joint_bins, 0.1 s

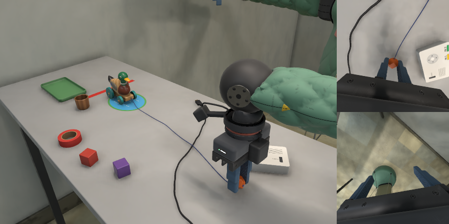R joints 88 65 -57 126 -71 115 -114, 552 -324 1038, 0 0 -100, 0 -100 0, 110. L joints 83 83 -79 114 91 -94 -17, 626 552 832, 0 0 -100, -74 -67 0, 24. Torso joints 463. Camera 740 968 1239, 4 -86 -50, -100 -1 -6

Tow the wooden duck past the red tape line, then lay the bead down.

128 128 128 128 128 128 128 255 127 128 128 128 127 129 128 1 128
